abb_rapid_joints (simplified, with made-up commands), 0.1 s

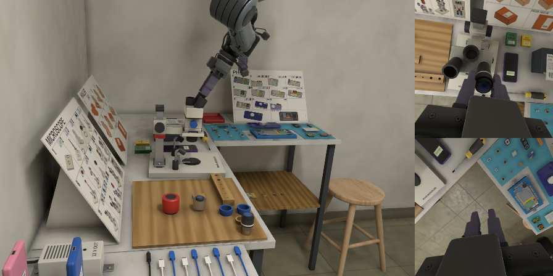R joints 27 61 -60 115 -74 -36 131, 300 -300 335, 0 0 -100, 0 -100 0, 17. L joints 28 8 -94 84 31 -89 86, 361 -21 276, 46 23 -85, 44 -90 0, 31. Torso joints 769. Base. Camera -65 1187 515, 30 -90 -31, -94 -33 5
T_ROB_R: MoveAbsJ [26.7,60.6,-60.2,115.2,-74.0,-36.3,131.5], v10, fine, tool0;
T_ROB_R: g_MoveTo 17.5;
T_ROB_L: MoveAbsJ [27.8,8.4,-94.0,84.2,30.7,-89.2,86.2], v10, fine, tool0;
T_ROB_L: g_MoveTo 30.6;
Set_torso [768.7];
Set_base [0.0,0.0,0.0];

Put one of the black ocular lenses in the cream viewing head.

T_ROB_L: MoveAbsJ [27.7,8.5,-93.8,84.2,30.7,-89.0,86.1], v20, fine, tool0;
T_ROB_L: g_MoveTo 45.6;
Set_base [0.1,-0.1,0.0];
